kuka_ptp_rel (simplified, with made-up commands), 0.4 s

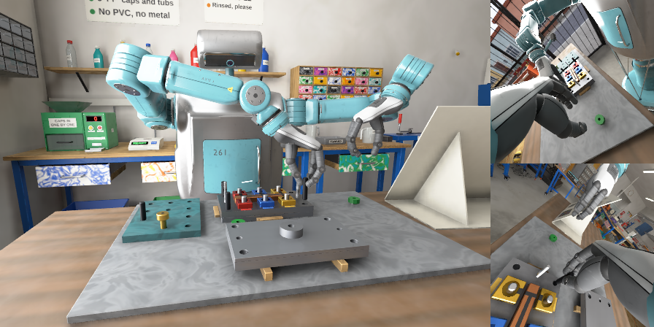R joints 121 8 -107 92 104 -36 8, 469 126 976, 1 6 -100, 26 96 6, 2, tips 16 38 124, 24 55 125, 6 56 125. L joints 107 75 -78 105 126 -84 -51, 429 306 1035, 0 0 -100, -8 100 0, 41, tips 15 -18 124, 23 -74 126, 7 -74 125. Torso joints 232. Base. Camera 1033 -118 1136, -96 18 -19, 18 98 0

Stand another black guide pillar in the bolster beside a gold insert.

R: PTP_REL {A1 -0.36, A2 -0.92, A3 -0.95, A4 -0.20, A5 -1.09, A6 0.07, A7 0.92}
R: GRIP(0.0)
